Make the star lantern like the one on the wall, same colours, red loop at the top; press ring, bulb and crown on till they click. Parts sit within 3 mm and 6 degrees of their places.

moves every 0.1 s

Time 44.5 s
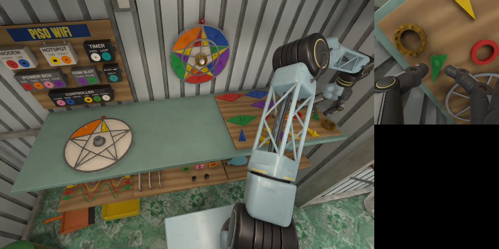C549 R687664421500600501408500539027t500473676i530622660m500524678r470622660e588564370

R499514501t500505500i500503497m500495500r500503497e499510507
R499513500t500505500m500495500e498510507
R499509500t500505500m500495500e498507505
R500506499t500505500m500495500e500504503
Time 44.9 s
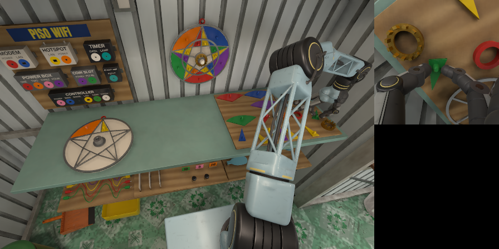C549 R687670421500600500408500540015t500479676i530621660m500518678r470621660e587568373

Rt500505500m500495500e500501501
Rt500501500m500496500
Rm500496501
Rt500504498i500503497m500496498r500503497
Rt500511496i500500499m500488495r500500499
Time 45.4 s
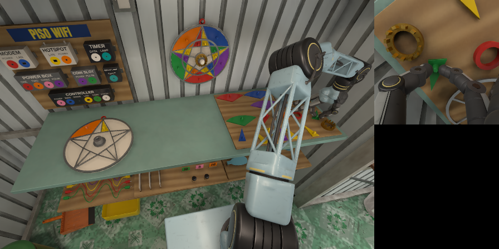C549 R687670421500600500408500540009t500481676i530621661m500513678r470621661e587568373

Rt500516493i500496503m500481490r500496503
Rt500516493i500494505m500480490r500494505
Ri500495504r500495504
R500499500t500515494i500496503m500480491r500496503
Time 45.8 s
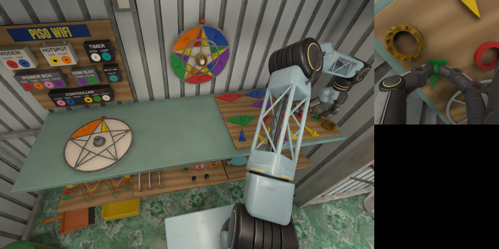C549 R687670421500600500408500540006t500483675i530613667m500512677r470613667e587568373

R500491500
R499479500i500497502r500497502
R491466499
R479460499e479476492
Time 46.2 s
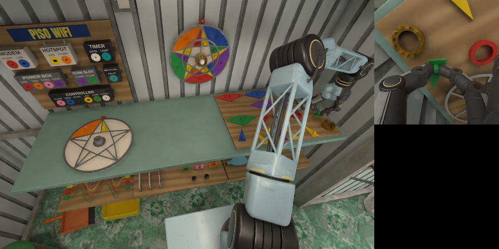C549 R685662421500600500408500540006t500484675i530609670m500513677r470609670e585564371

R460467499i500499501m500479490r500499501e463472493
R444481499e452471493
R436492498e448472492
R435497497e448475490
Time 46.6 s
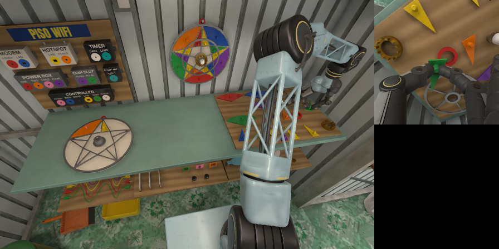C549 R664653421501600501408500540006t500484675i530607671m500513677r470607671e566551367

R434500498e450478488
R434500498e452480486
R435500498e454482484
R435499498e456483482
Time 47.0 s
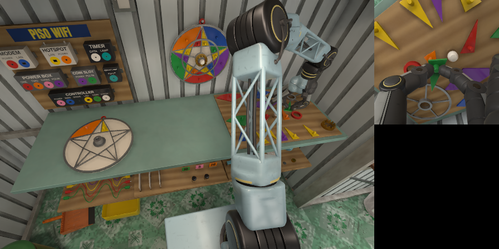C549 R636653420501600501408500540006t500484675i530606672m500513677r470606672e545542361

R435500497499499501500e458484480
R435499497e459485479
R435500498e460487478
R435500498499500500500e462489477
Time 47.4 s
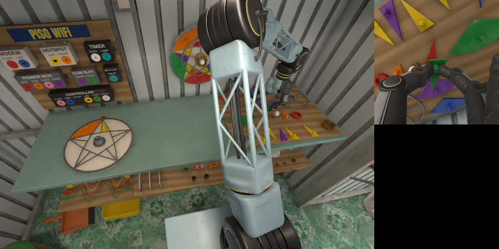C549 R608653419500600501408500540006t500484675i530606672m500513677r470606672e527535351

R436500497e464490476
R435499498e466491475
R435500498e467493475
R436500497e476489473
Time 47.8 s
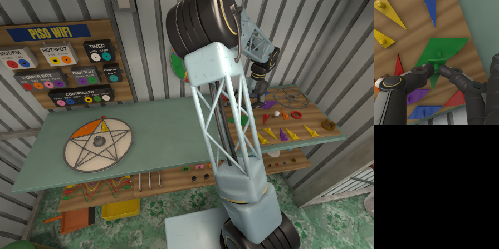C549 R580653418501600500408501540006t500484675i530606672m500513677r470606672e512531340

R453500498e492487478
R479499499
hold
hold
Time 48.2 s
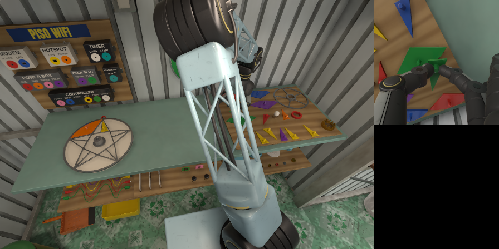C549 R567653417501600500408501540006t500484675i530606672m500513677r470606672e509528334

R501500500
hold
Re507496498
Re513493496
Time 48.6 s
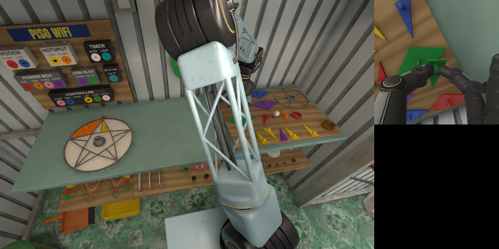C549 R568653417500600500408500540006t500484675i530606672m500513677r470606672e511527334

Re515492496
R499499500e514492495
R492500499e506494494
R482500497
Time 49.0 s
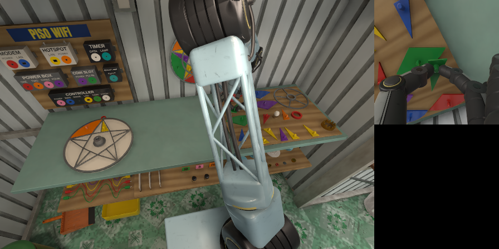C549 R566653417500600500408500540006t500484675i530606672m500513677r470606672e515524332

R467500495e494493485
R455499493500501500500e502487479
R448499492500502500500e509484477
R445499491500504500500e512485478
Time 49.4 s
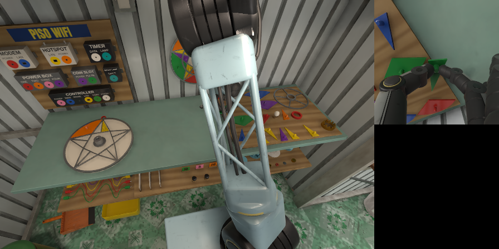C549 R549653414500600500409500541006t500484675i530606672m500513677r470606672e516519324

R443500491500506501500e511488482
R443499491500508502500e510491486
R444499491500509502500e505494489
R444500491500509501500e503496492
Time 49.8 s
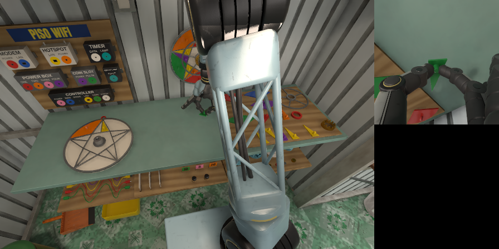C549 R524653411499600500414499551006t500484675i530606672m500513677r470606672e519515318

R443500491500510501500e503497495
R444500491500510502500e500499497
R444499491500510502500e497500498
R443499491500510502500e496501501
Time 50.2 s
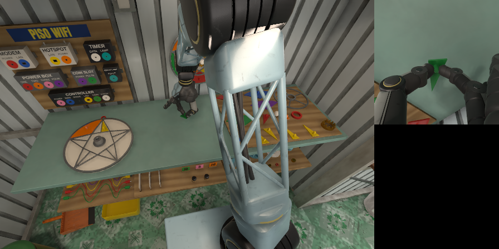C549 R500653407498600500423499563006t500484675i530606672m500513677r470606672e518515316

R443500492499510502500e495503503
R444500491499510502500e493504504
R444500491500510502500e493505505
R444500491500511502500e492505507
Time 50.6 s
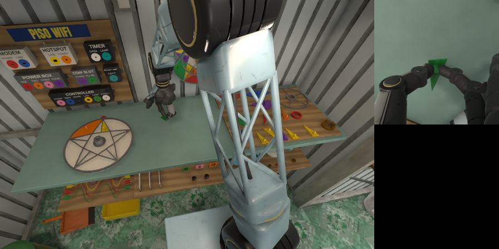C549 R475653403497600500433498574006t500484675i530606672m500513677r470606672e515516317

R444500492499511502500e490507508
R444500491499510502500e489508510
R444500491500510502500e489509511
R444499492500510502500e488510511
